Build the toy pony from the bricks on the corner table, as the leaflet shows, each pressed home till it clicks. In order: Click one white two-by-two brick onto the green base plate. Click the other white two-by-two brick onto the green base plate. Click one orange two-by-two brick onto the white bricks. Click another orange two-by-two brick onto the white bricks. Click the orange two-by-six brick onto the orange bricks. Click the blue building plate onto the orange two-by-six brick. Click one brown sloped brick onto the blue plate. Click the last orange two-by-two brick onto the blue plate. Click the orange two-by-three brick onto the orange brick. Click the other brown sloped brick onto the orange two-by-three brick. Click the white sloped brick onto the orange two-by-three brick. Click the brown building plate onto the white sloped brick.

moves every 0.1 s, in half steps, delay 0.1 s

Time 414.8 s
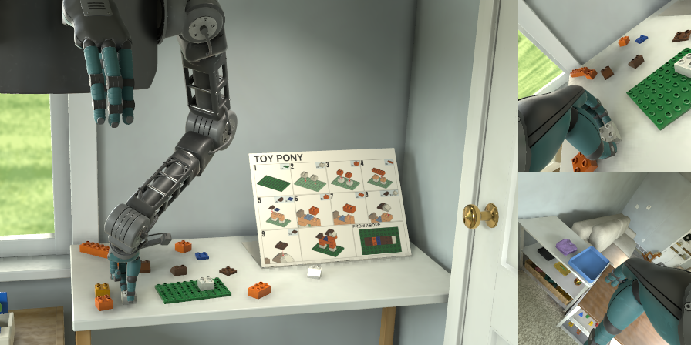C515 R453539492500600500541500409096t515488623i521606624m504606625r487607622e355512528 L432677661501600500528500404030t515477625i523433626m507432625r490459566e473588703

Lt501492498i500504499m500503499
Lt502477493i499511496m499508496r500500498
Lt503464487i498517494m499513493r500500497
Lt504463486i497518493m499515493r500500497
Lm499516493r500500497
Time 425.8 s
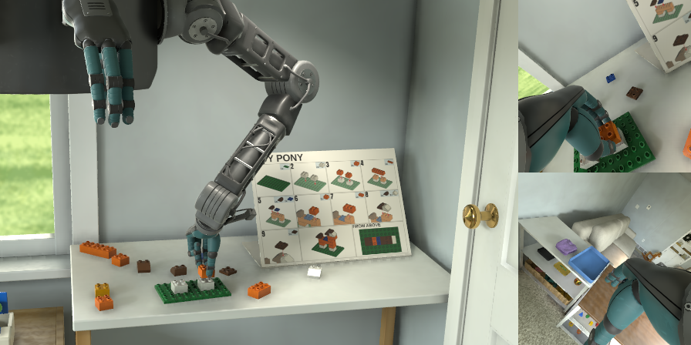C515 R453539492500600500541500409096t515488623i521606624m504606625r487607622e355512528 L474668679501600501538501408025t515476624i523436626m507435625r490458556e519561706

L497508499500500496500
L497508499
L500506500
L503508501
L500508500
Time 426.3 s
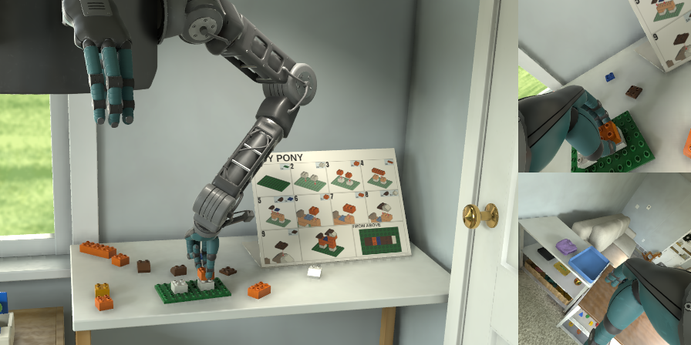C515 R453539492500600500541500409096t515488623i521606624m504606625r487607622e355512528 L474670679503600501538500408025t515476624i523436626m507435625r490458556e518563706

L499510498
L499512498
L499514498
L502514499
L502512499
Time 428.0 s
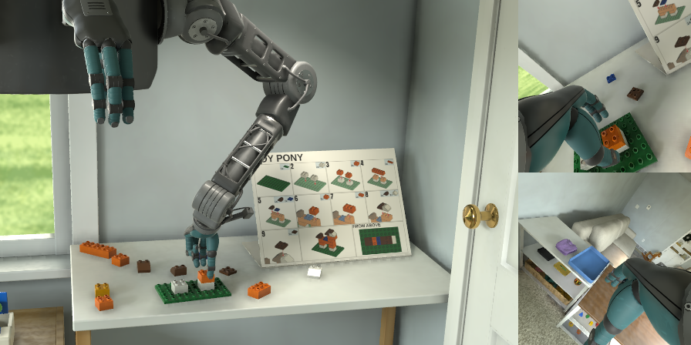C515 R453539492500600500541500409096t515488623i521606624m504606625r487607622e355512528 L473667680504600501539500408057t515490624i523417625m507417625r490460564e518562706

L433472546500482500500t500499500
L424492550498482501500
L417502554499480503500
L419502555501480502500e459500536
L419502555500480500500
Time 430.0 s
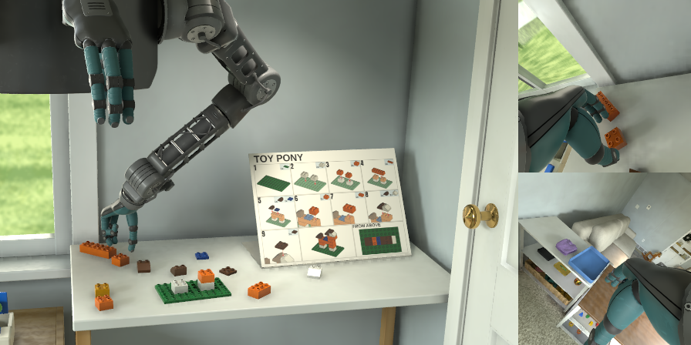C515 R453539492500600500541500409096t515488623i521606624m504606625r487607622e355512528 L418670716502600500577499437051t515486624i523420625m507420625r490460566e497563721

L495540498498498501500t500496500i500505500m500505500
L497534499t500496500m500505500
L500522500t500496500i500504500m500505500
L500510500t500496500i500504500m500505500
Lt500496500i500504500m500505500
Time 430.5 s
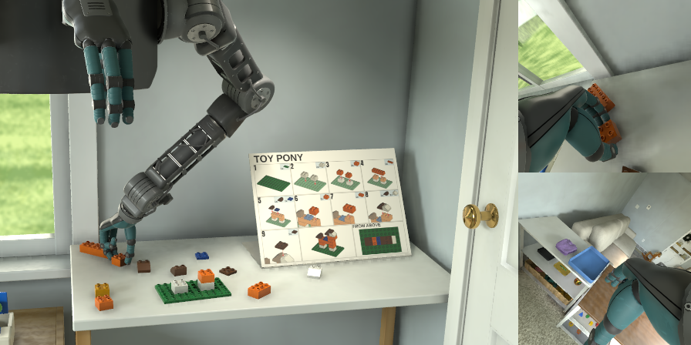C515 R453539492500600500541500409096t515488623i521606624m504606625r487607622e355512528 L418678716502600499578498437038t515480624i523427625m507428625r490460566e494567719

Lt500496500i500504500m500505500
Lt500496500i500504500m500505500
Lt499496500i500504500m500505500
Lt499501500i500504500m499500500
Lt500493498i500502499m499504498
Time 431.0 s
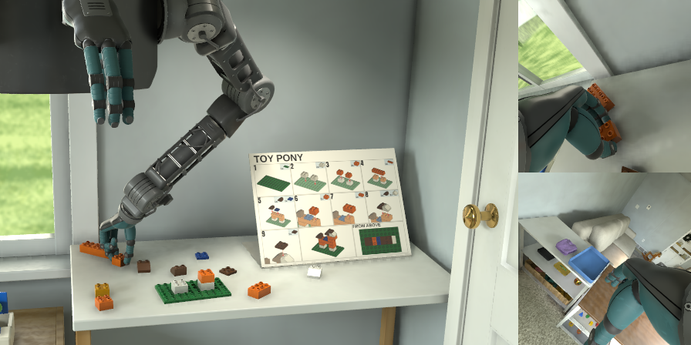C515 R453539492500600500541500409096t515488623i521606624m504606625r487607622e355512528 L418678716502600499578498437029t515477625i523433625m507434626r490460566e494568719

Lt502478494i499507498m499510496r500500498
Lt504465488i498513496m500516494r500500497
Lt504464486i498516495m499518492r500500497
L500496500i498518494m499519492r500500497
L502478499r500500497
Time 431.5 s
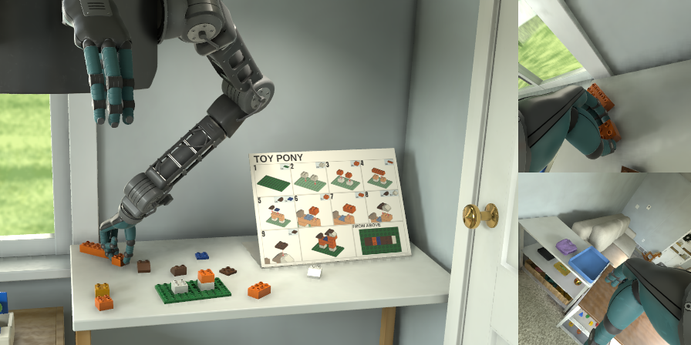C515 R453539492500600500541500409096t515488623i521606624m504606625r487607622e355512528 L418678716502600499578498437025t516474624i523433625m506434625r490460563e494568719

L506456495502504499500r500500497
L523444478502512499500r500500497
L542444457501520502500
L558460438500524500500t503466486r500499498e546494477
L566476432500526500500e540502473
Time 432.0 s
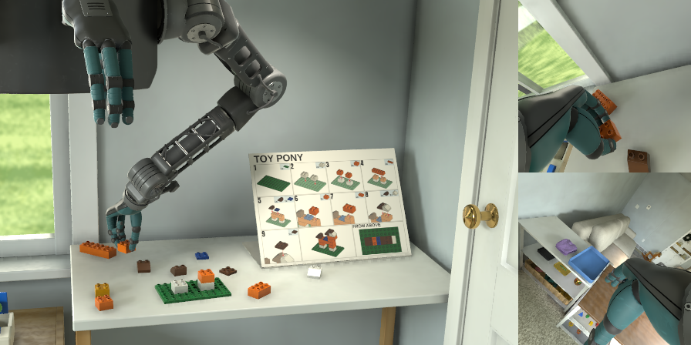C515 R453539492500600500541500409096t515488623i521606624m504606625r487607622e355512528 L424666709501600500571499429025t516474624i523433625m506434625r490460558e501564719

L569484429500526500500e538506467
L570484428500526500500r500499499e539506465
L570486426500526500500e533508463
L568490427502526499500e530510464
L570494426502526499500t502466486r499499499e525512464
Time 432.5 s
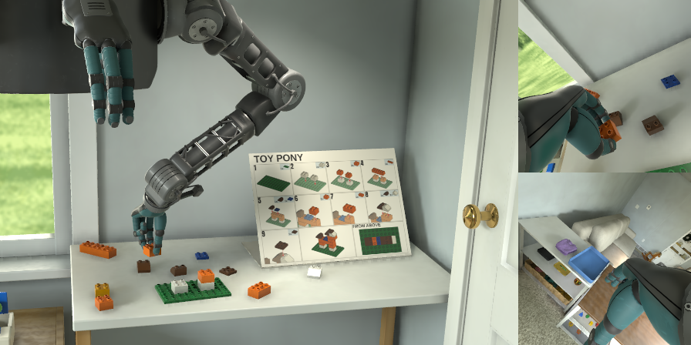C515 R453539492500600500541500409096t515488623i521606624m504606625r487607622e355512528 L442661690501600500552499415025t516474624i523433625m506434625r490458557e512565710

L569500429500526500500
L561516437500524500500
L549530449500520500500
L528534470502514499500
L510530489501508497500
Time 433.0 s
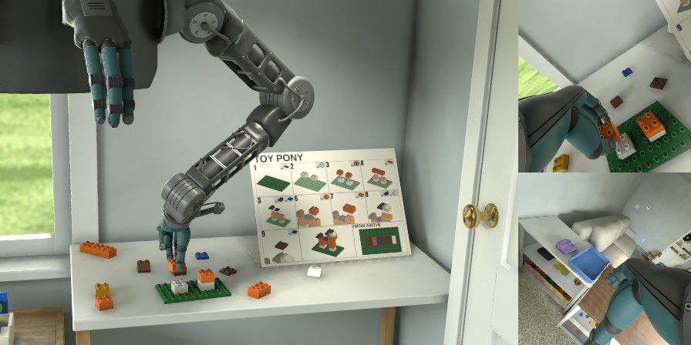C515 R453539492500600500541500409096t515488623i521606624m504606625r487607622e355512528 L458664674501600500533500406025t515474624i523433625m506434625r489457556e517569701

L500520500
L500510500
L502504499
hold
hold
hold
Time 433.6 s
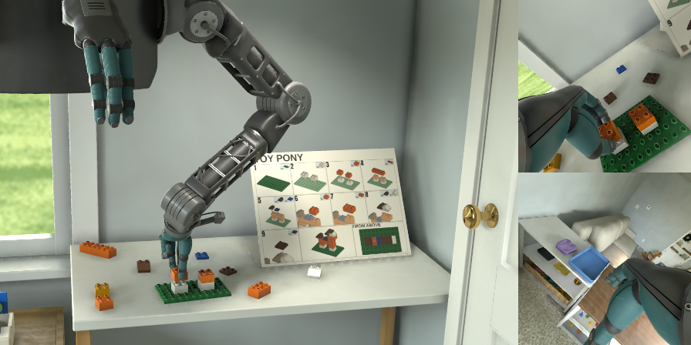C515 R453539492500600500541500409096t515488623i521606624m504606625r487607622e355512528 L459668673502600501531500405025t515474624i523433625m506434625r489457556e515572699

L501504497499502503500
L501508497
L501508497
L500508500
L500508500
L500508500
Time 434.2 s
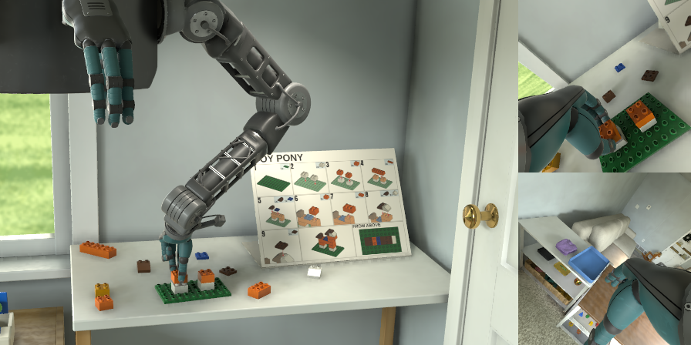C515 R453539492500600500541500409096t515488623i521606624m504606625r487607622e355512528 L459670673501600500530500405025t515474624i523433625m506434625r489457556e514572699

L500510500
L502514499
L502516499
L502514499
L502514499
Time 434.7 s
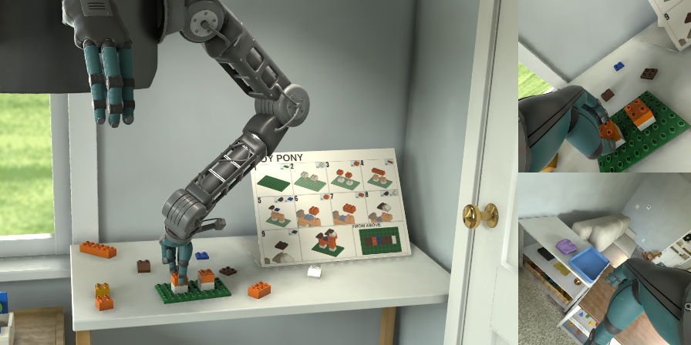C515 R453539492500600500541500409096t515488623i521606624m504606625r487607622e355512528 L459671673500600501530501405025t515474624i523433625m506434625r489457556e514573698

Lt504465485
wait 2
L502506499t501481495i499509498m500510497
L500500500t500500501i500501500m500501500
Lt500502500i500498500m500498500
L500498500t500503500i500496500m500496500
L500484500t500509499i500489500m500489500r500501502
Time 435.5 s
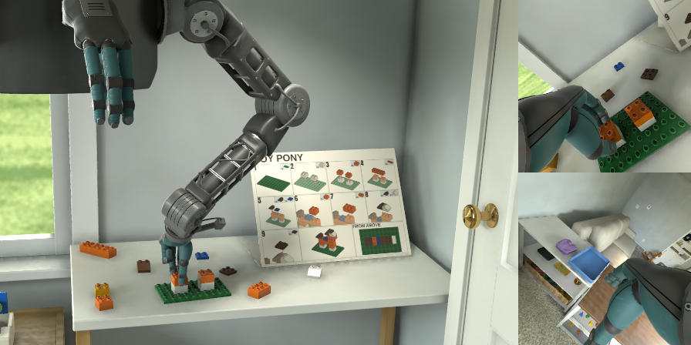C515 R453539492500600500541500409096t515488623i521606624m504606625r487607622e355512528 L459671673501600501530500405029t515476625i523432625m506433626r489457556e514573698

L496466506500502500500t500515500i500484500m500485500r501502506
L477456526500512500500t500510500i501490500m500489500r501503507
L454456549500522500500r500501506
L436472567500526500500r500500504e470508525
L430492574500526500500r500500503e455518527
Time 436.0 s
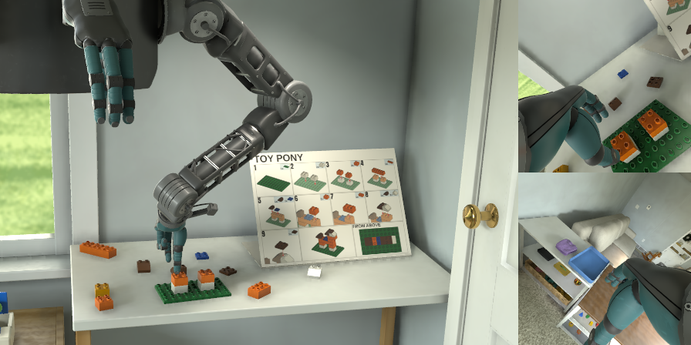C515 R453539492500600500541500409096t515488623i521606624m504606625r487607622e355512528 L454663678501600500522500402057t515489624i524417625m506418626r490460563e515571700

L425500576500528500500e449522523
L427502575500528500500e447524520
L428502577500528500500e445522519
L428502577500526500500t500499500e442522518
L428500577500526500500e438520518
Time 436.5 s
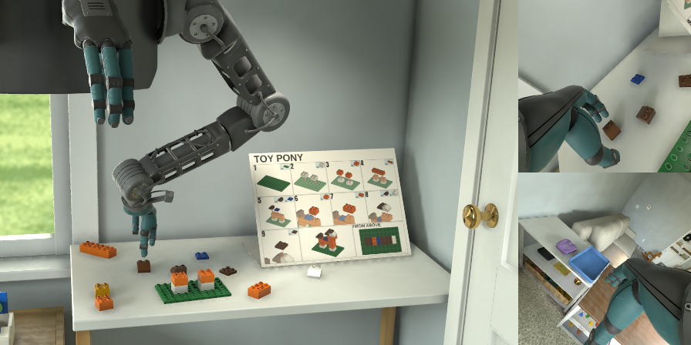C515 R453539492500600500541500409096t515488623i521606624m504606625r487607622e355512528 L435662698501600500496500400057t515489624i524417625m506417626r490460566e502576707

L427502575500528500500e434520515
L428502577500528500500e432516514
L427502575500526500500
L429500576500526500500
L430502574500526500500
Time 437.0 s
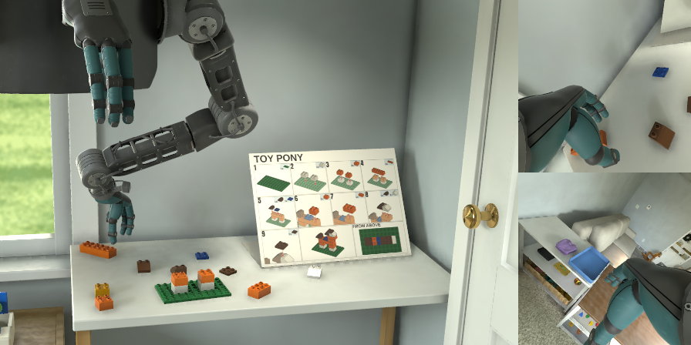C515 R453539492500600500541500409096t515488623i521606624m504606625r487607622e355512528 L415663719501600500471500404056t515489624i524417625m506417626r490460566e483581710

L441508564500524500500
L453514550500518500500
L473518528501512502500
L488518512501506502500
L499514503
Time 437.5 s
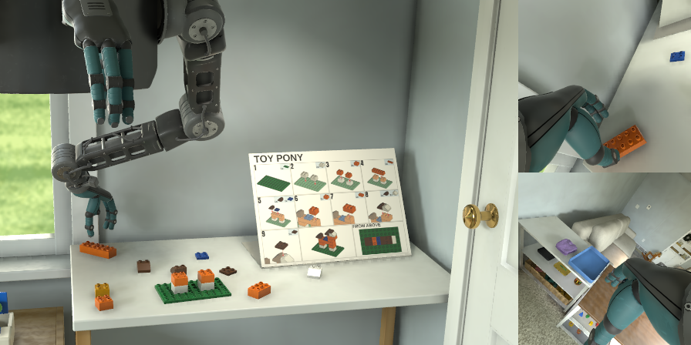C515 R453539492500600500541500409096t515488623i521606624m504606625r487607622e355512528 L401666734501600499454500411056t515489624i524417625m506417626r490460566e466583711

hold
hold
hold
L498510496
L498520492
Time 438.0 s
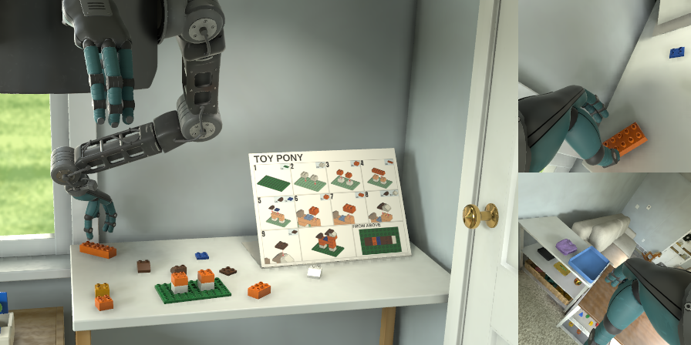C515 R453539492500600500541500409096t515488623i521606624m504606625r487607622e355512528 L401667734501600499453500412056t515489624i524417625m506417626r490460566e465584710

L498522490500502500500
L497516493
L498510495
hold
hold
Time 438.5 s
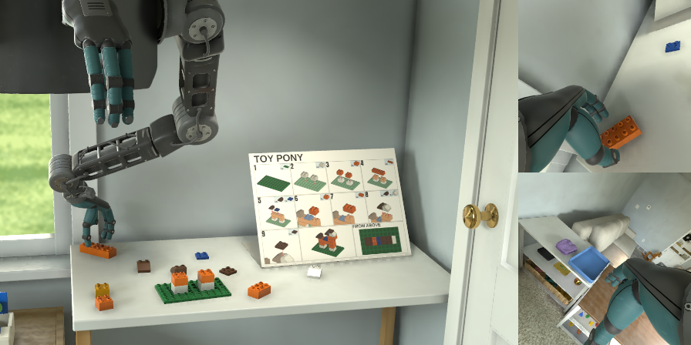C515 R453539492500600500541500409096t515488623i521606624m504606625r487607622e355512528 L400672732501600499452500412056t515489624i524417625m506417626r490460566e463585708

hold
L500514500t500495500i500505500m500505500
L500528500
L500530500t500495500i500505500m500505500
L500522500t500496500i500505500m500505500
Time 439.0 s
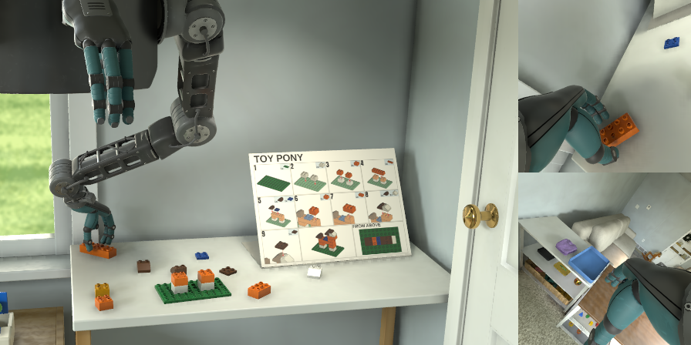C515 R453539492500600500541500409096t515488623i521606624m504606625r487607622e355512528 L400676732501600499452500412048t515485624i524422625m506422626r490460566e462586707

L500512500t500496500i500505500m500506500
Li500505500m500506500
Lt500496500i500505500m500506500
Li500505500m500506500
Lt499496500i500505500m500506500
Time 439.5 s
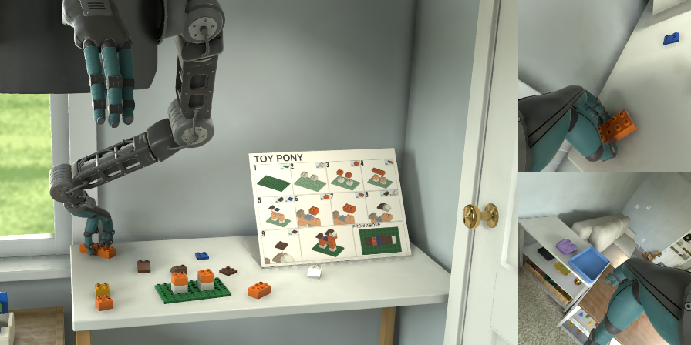C515 R453539492500600500541500409096t515488623i521606624m504606625r487607622e355512528 L400678732501600499452500412034t516479624i524429625m506431626r490460566e461586706

Lt499496500i500505500m500506499
Lt500501500i500505500m500501499
Lt500499500i499500500m500501499
Lt501485497i499505499m500507498r500500499
Lt503471491i498511496m500513495r500500497
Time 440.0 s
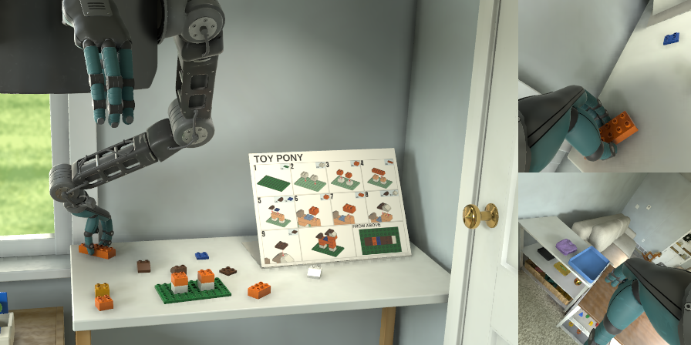C515 R453539492500600500541500409096t515488623i521606624m504606625r487607622e355512528 L400678732501600499452500412030t515479624i523434625m506434625r490460566e461586706

Lt504463486i498517494m499518492
Li498517494r500500497
L500496500i498518494m499519492r500500497
L500476500500498500500
L506456495500496500500r500500497
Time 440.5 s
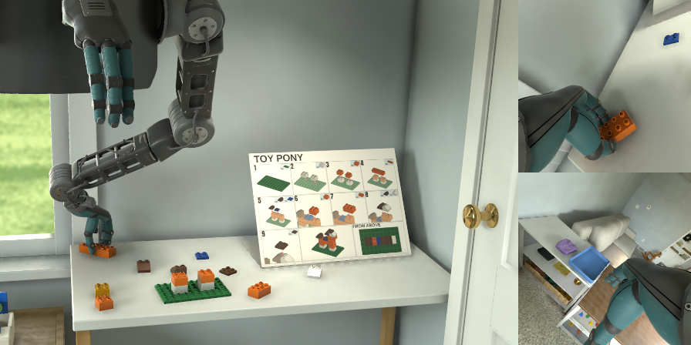C515 R453539492500600500541500409096t515488623i521606624m504606625r487607622e355512528 L400677732501600499452500412025t516475624i523434625m506435625r490460561e461586706

L528446479500488500500
L551448457500478500500t503465486m499519491r500499497
L570466442502474499500
L576482435502474499500e586482505
L578490431500474500500r500499499
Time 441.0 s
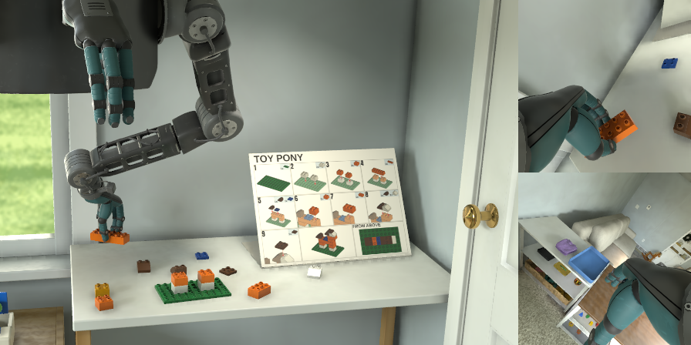C515 R453539492500600500541500409096t515488623i521606624m504606625r487607622e355512528 L412665723501600500467501406025t516475624i524435625m508435625r490459557e477583710

L579492433500472500500
L578492431499472498500
L577492432499474498500r500499499
L577492434500474500500
L579492433500474500500
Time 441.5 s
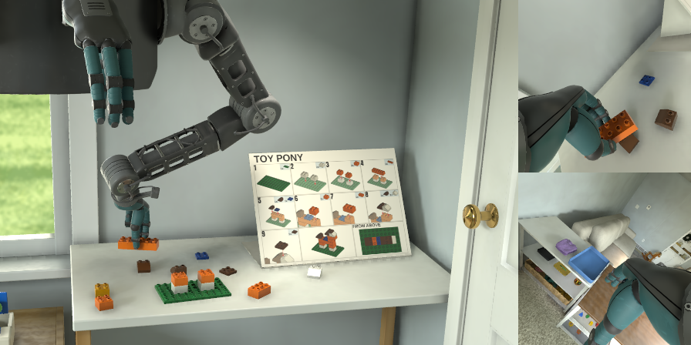C515 R453539492500600500541500409096t515488623i521606624m504606625r487607622e355512528 L433662705501600501492501400025t515475624i524435625m508435625r490457556e498577708

L579492433500474500500
L577492434500474500500
L579494433500474500500e553464482
L577498434500474500500e547464483
L572502436500474500500
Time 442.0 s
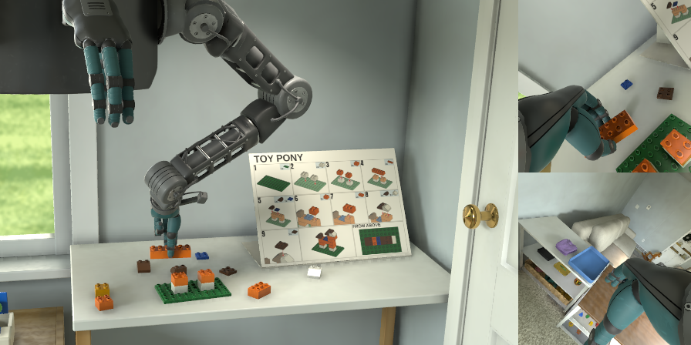C515 R453539492500600500541500409096t515488623i521606624m504606625r487607622e355512528 L454660687500600501516501401025t515475624i524435625m508435625r490457556e515568703

L566506441500478500500
L546510461500486500500
L526514479500492500500
L508514494
L501510497
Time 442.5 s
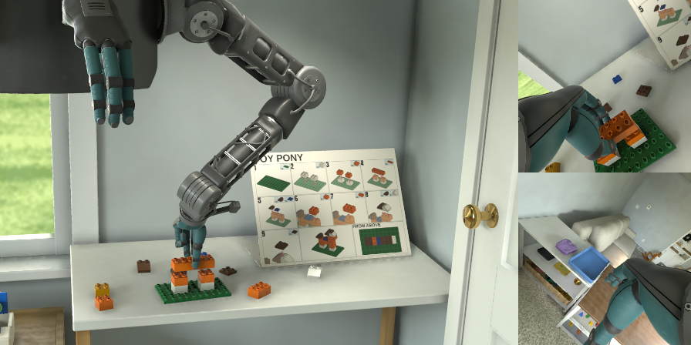C515 R453539492500600500541500409096t515488623i521606624m504606625r487607622e355512528 L467662676500600501531501405025t515475624i524435625m508435625r490457556e523563699

hold
hold
hold
L500502500498498501500
L499506503498496501500
L499508503i498516494m497520490
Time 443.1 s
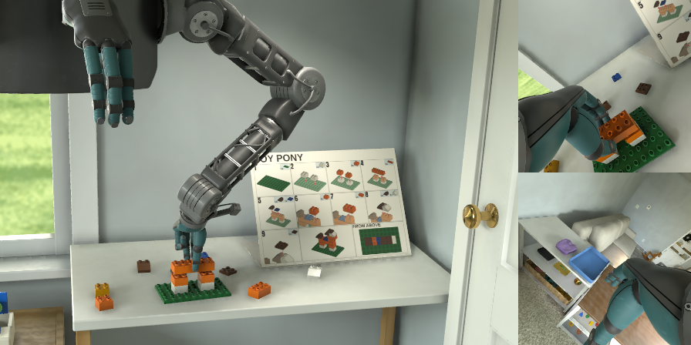C515 R453539492500600500541500409096t515488623i521606624m504606625r487607622e355512528 L466664676500600500532500405025t515475624i524435625m508435625r490457556e523563699

L498508501
L499508498
L500508500t504465486m500519491
L502512499
L502518499
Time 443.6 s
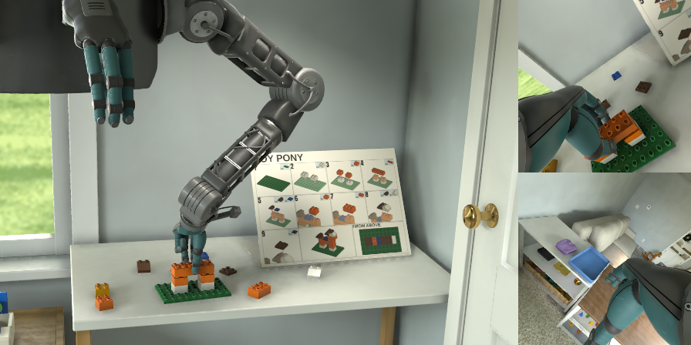C515 R453539492500600500541500409096t515488623i521606624m504606625r487607622e355512528 L466665676500600500532500405025t516476624i524435625m506436625r490457556e522564699

L504522498
L504526498t503464486i497517494m499517492
L505526498
hold
hold
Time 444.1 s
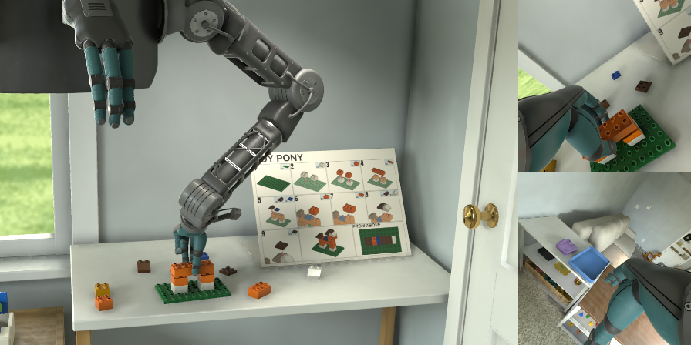C515 R453539492500600500541500409096t515488623i521606624m504606625r487607622e355512528 L466666676499600501532501405025t515476624i522436624m506437623r490457556e521565699

L501510497
L499500498
L499496498
L499494498
L500494500
hold
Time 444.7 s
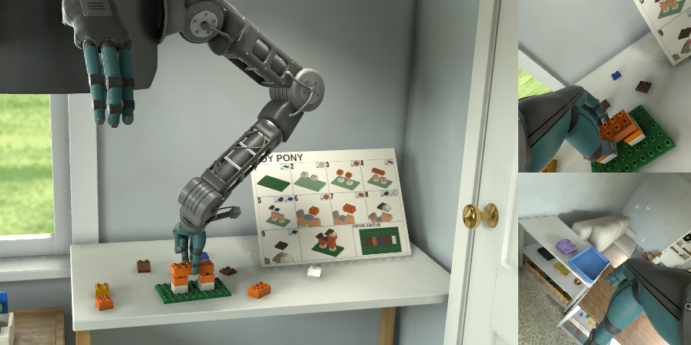C515 R453539492500600500541500409096t515488623i521606624m504606625r487607622e355512528 L466665676500600500532500405025t515476624i522435624m506436624r490457556e522564699

hold
hold
L502500499501504502500
L503500501502506504500
L501502502501506502500
L501506502
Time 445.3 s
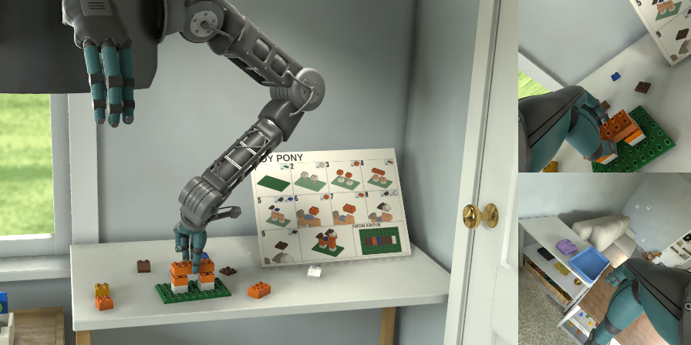C515 R453539492500600500541500409096t515488623i521606624m504606625r487607622e355512528 L466665676498600501530501405025t515476624i522435624m506436624r490457556e522564699

L500508500500500500500
L500508500
L500512500
L502518499
L502522499
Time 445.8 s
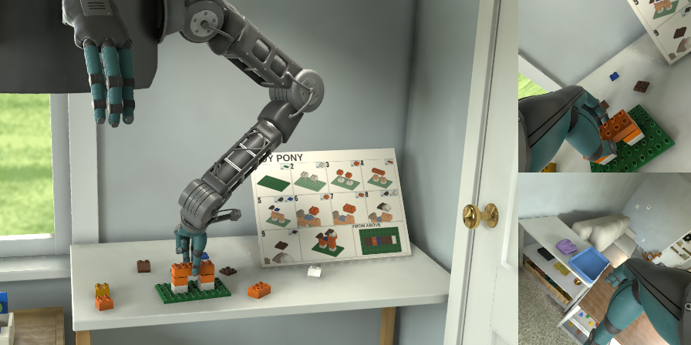C515 R453539492500600500541500409096t515488623i521606624m504606625r487607622e355512528 L466666676498600501529501404025t515476624i522436624m506436624r490457556e522565698

L504524498
hold
hold
L502510499t503472491i499512496m500513496
L500502500t501490498i500504499m500505499
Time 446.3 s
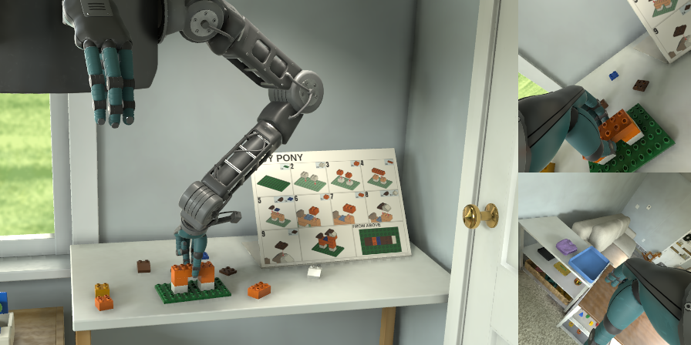C515 R453539492500600500541500409096t515488623i521606624m504606625r487607622e355512528 L466667676498600501529502404025t515476624i522436624m506437623r490457556e521565698

L500502500t500501500i500499500m500499500
L500500500t500503500i500497500m500497500
L500488500t500504500i500495500m500495500
L500470500t500514500i500483501m500483501r500502504
L500456500t500511500i501486501m500485501r500503506
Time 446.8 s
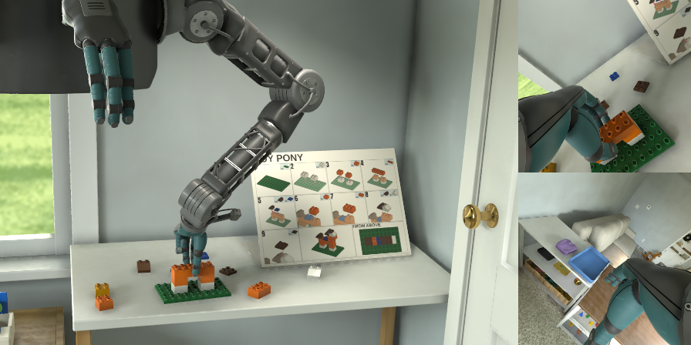C515 R453539492500600500541500409096t515488623i521606624m504606625r487607622e355512528 L466665676498600501529501404035t515481624i523430625m506431624r490457556e522565698

L502450499t500506500r500502507
L500460500r500500506
L500474500t500499500r500500504
hold
Lt500499500r500500501
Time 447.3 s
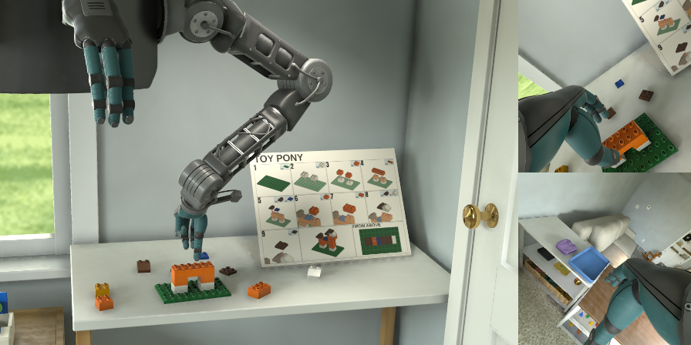C515 R453539492500600500541500409096t515488623i521606624m504606625r487607622e355512528 L466655676498600501529501404056t515489624i524418625m506418625r490460565e526559699

L500500500
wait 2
Lt500502501i499496501m500504499
Lt500510501i497488501m499518490
Lt500517500i494484500m499532473
Lt500519498i494482497m500531461
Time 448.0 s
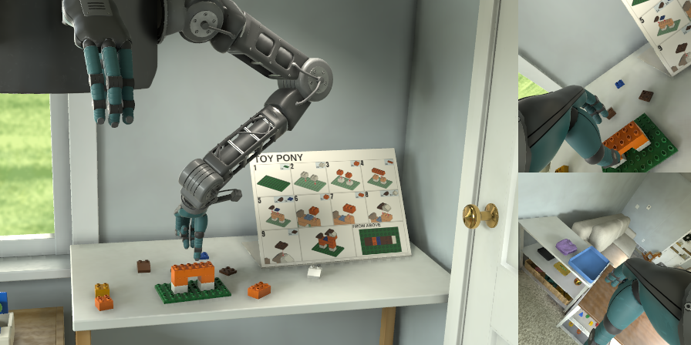C515 R453539492500600500541500409096t515488623i521606624m504606625r487607622e355512528 L467655676498600501529501404058t515493625i522412626m506426622r490460566e526558698

Lt500513498i495488497m501518463
Li498494498m500506479
Li499498499m501501492
Li499500500m500500497
hold
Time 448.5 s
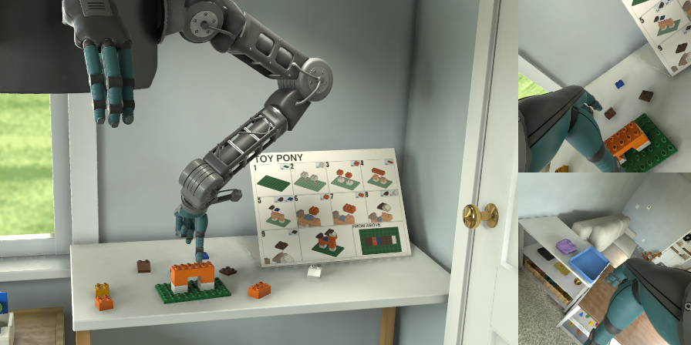C515 R453539492500600500541500409096t515488623i521606624m504606625r487607622e355512528 L467655676498600501529501404071t515512623i516394623m506457576r490460566e526558698

Lm500500499
hold
L499500503t500495501i500510502
L501502517t500489501i500517500
L502504539t500487501i500515497
L503508569499502498500t500489498i500512489
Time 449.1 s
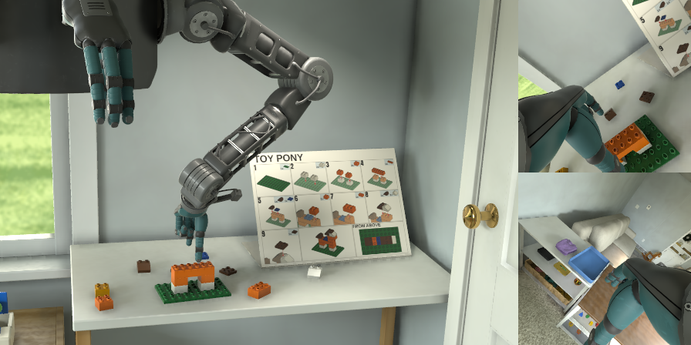C515 R453539492500600500541500409096t515488623i521606624m504606625r487607622e355512528 L467656679498600501529501404056t515504624i515409625m506457575r490460566e527558699

L502512591t500490492i501512484
L503518602499502498500t500487484i501509487
L505522601499502498500t501490485i501503493
L504526599500504500500t500495495i500500499e493484523
L504530599500504500500t500493499i501508498m500500498r500500498
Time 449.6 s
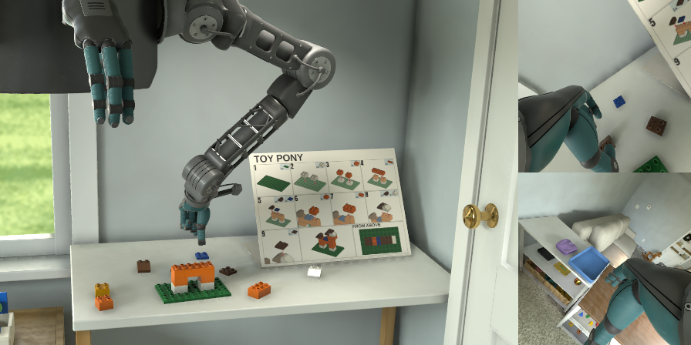C515 R453539492500600500541500409096t515488623i521606624m504606625r487607622e355512528 L467660703500600500527500404030t516485609i516423607m506457575r490460566e528550703

L502534600499502498500t499499500i500502500m500500499r500500501
L501534594499502498500t500494497i501506498m500500498r500500498
L502534581t500504500i500498500m500500501r500500501
L502532563499502498500t501501498i500496501
L501528537
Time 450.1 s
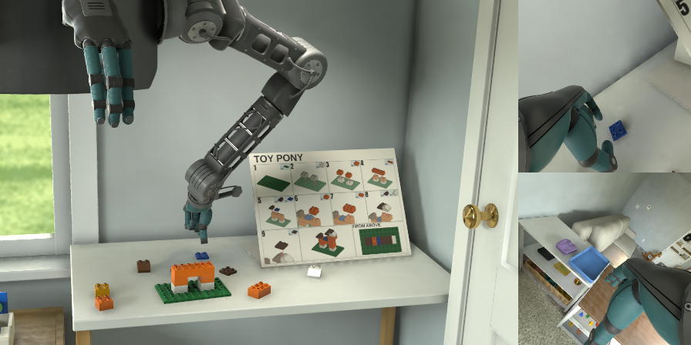C515 R453539492500600500541500409096t515488623i521606624m504606625r487607622e355512528 L468669727501600499525499403025t516482609i517428606m506457574r490460565e524550708

L500522513i499498501
L500514500
hold
hold
hold
L500508500
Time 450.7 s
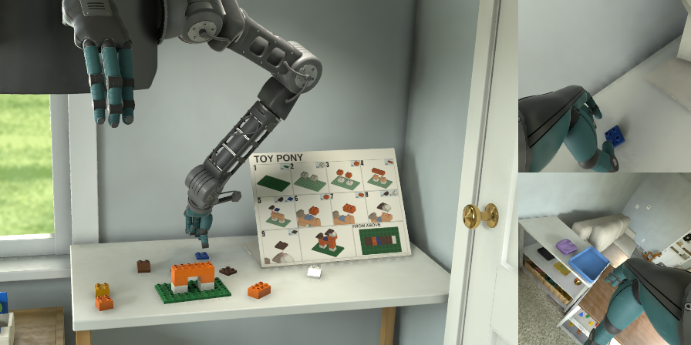C515 R453539492500600500541500409096t515488623i521606624m504606625r487607622e355512528 L468673730501600499524499403027t516482607i516424608m506457574r490460566e521553710

L500516500
L500526500
L503534501500502500500
L501534502
L500530500
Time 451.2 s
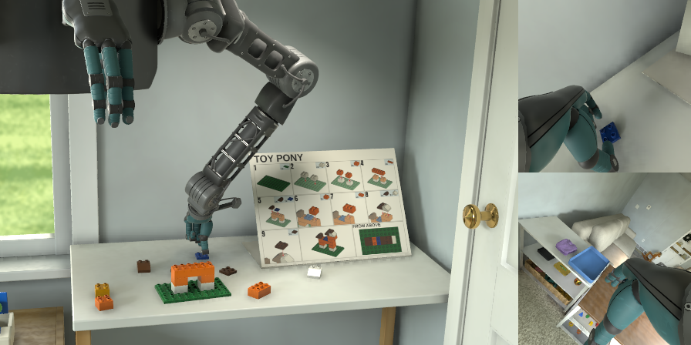C515 R453539492500600500541500409096t515488623i521606624m504606625r487607622e355512528 L468679731501600499524499403027t516482607i516424608m506457574r490460566e519557710

L500522500
L500512500
hold
hold
Lt500495500i500504501
hold
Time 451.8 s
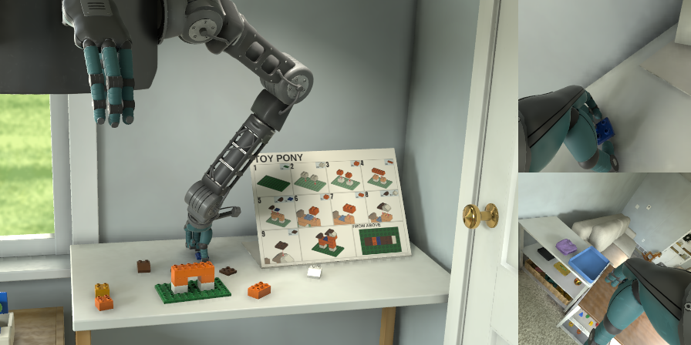C515 R453539492500600500541500409096t515488623i521606624m504606625r487607622e355512528 L468683731501600500524499403026t516482607i516425607m506457574r490460566e516560710

L501504497i500505501
Li500505500
Li500505500
Lt501497500i501505501
Lt501497500i501505501
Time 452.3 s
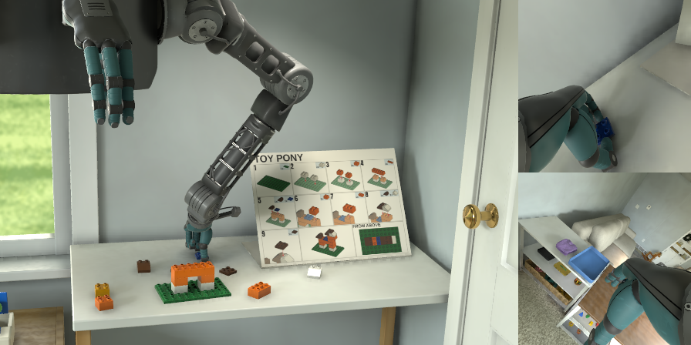C515 R453539492500600500541500409096t515488623i521606624m504606625r487607622e355512528 L468683731501600500524499403018t516477607i517432607m506457574r490460566e516560710

Lt500497499i500503499
Lt500490496i501509495m500500497r500500497
Lt501483493i503516492
Lt502481492i504518491m500500497r500500497
Lt502480492i504520491m500500497r500500497
Li502520490m500500497
